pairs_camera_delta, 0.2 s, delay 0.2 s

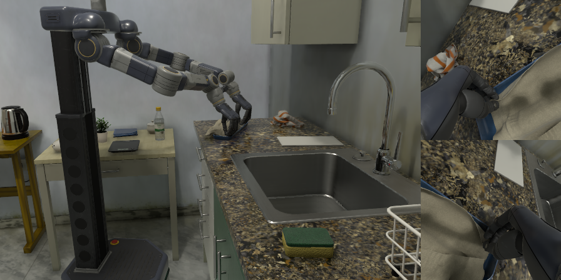R 81 -32 1562, -12 94 31, 94 21 -28, 0, tips 15 39 124, 21 55 125, 4 51 125, -13 53 122, -28 53 109. L 156 -91 1756, -12 94 32, -94 -22 28, 0, tips 15 -39 125, 21 -52 126, 4 -53 125, -13 -53 122, -28 -53 110. Base. Camera 1334, -1 -96 -27

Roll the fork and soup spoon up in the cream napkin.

R: position x=+3 y=+1 z=-1 rotation rx=+0.0 ry=+0.0 rz=+0.1 grip=+1 thumb thumb_x=+0 thumb_y=+8 thumb_z=+0 index index_x=+0 index_y=-8 index_z=-1 middle middle_x=+0 middle_y=-4 middle_z=+1 ring ring_x=+0 ring_y=-6 ring_z=+0 little little_x=+0 little_y=-4 little_z=+0 | L: position x=+3 y=+0 z=-1 thumb thumb_x=+1 thumb_y=-16 thumb_z=-5 index index_x=-1 index_y=+11 index_z=-3 middle middle_x=+0 middle_y=+6 middle_z=-2 ring ring_x=+0 ring_y=+7 ring_z=+0 little little_x=+0 little_y=+4 little_z=+0 | base forward=+0 left=+0 turn_left=+0.0
